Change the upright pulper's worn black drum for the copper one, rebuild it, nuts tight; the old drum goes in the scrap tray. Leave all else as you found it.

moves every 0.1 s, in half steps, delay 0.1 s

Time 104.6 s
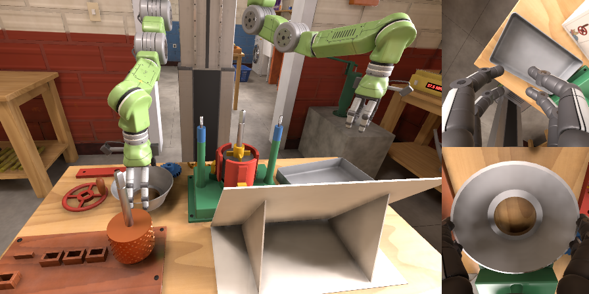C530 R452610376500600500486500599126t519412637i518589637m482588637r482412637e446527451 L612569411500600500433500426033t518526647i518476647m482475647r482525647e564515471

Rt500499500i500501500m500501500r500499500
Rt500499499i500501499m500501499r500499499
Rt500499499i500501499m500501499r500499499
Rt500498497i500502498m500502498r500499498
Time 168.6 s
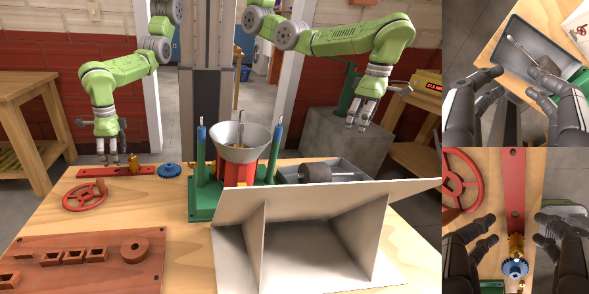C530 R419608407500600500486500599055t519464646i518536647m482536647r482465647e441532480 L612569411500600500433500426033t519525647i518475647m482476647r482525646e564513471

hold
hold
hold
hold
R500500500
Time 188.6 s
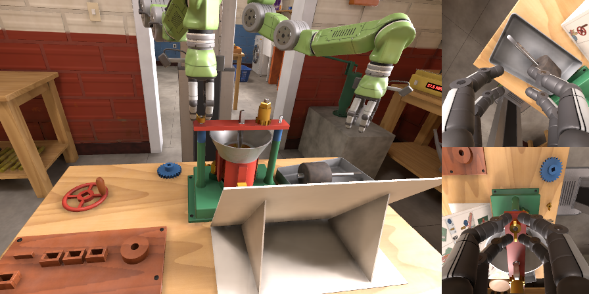C530 R492554381500600500486500599010t519487647i518513647m482513646r482487647e460510450 L612569411500600500433500426033t519525647i518475647m482476647r482525646e564513471

hold
hold
Rr500498500
R499496502
R499482502
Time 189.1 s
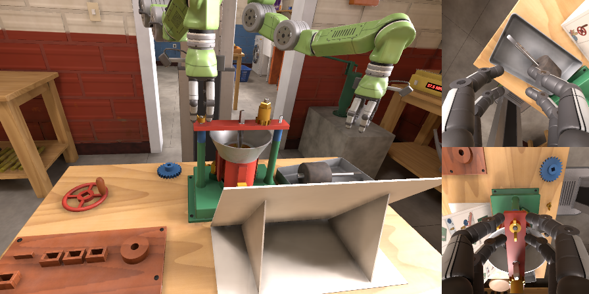C530 R492554381500600500486500599030t519477647i518523646m482522646r482478647e460510450 L612569411500600500433500426033t519525647i518475647m482476647r482525646e564513471

R497470507
R498472519
R500484533
R499494548
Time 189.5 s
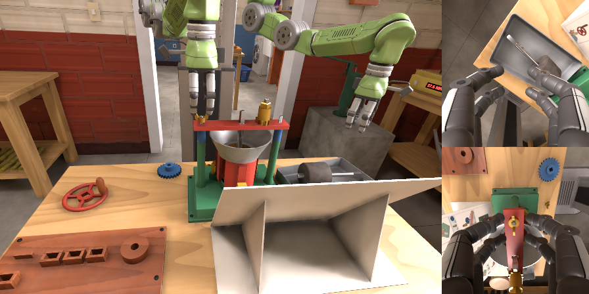C530 R492550383500600500486500599030t519477647i518523646m482523646r482477647e460507451 L612569411500600500433500426033t519525647i518475647m482476647r482525646e564513471

R499502564
R501506584
R503510598
R503524600
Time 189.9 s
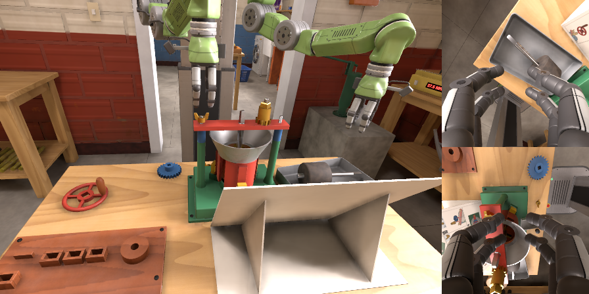C530 R492549396500600499486501599030t519477647i518523646m482523646r482477647e457510462 L612569411500600500433500426033t519525647i518475647m482476647r482525646e564513471

R504540596
R506564577
R507584556
R508596533
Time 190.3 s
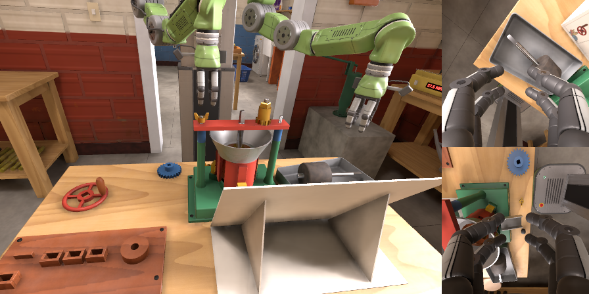C530 R494558415500600499486501599030t519477647i518523646m482523646r482477647e451517476 L612569411500600500433500426033t519525647i518475647m482476647r482525646e564513471

R508602515
R508604506
R505604505
R503600503
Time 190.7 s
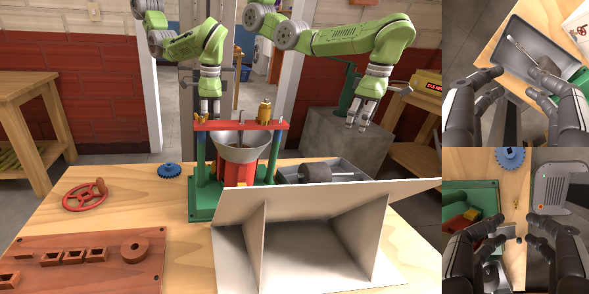C530 R496580420500600500486500599030t519477647i518523646m482523646r482477647e449528480 L612569411500600500433500426033t519525647i518475647m482476647r482525646e564513471

R502596501
R500586500
R498570500
R498540500
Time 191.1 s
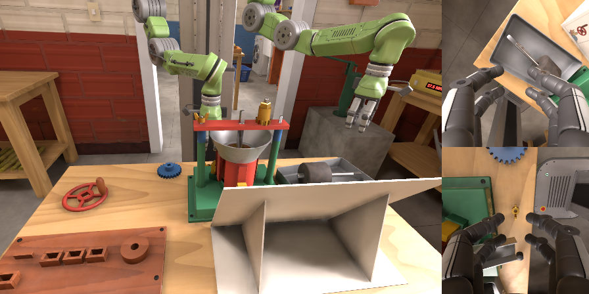C530 R497601420500600500486500599030t519477647i518523646m482523646r482477647e449534480 L612569411500600500433500426033t519525647i518475647m482476647r482525646e564513471

hold
hold
hold
R497518503e500514500
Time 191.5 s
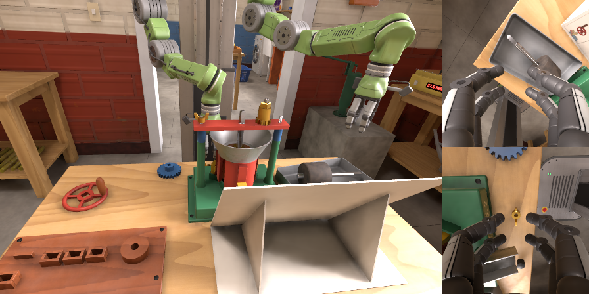C530 R497606420500600500486500599030t519477647i518523646m482523646r482477647e449535480 L612569411500600500433500426033t519525647i518475647m482476647r482525646e564513471

R497536503
R497544503
R499540502
R499536502
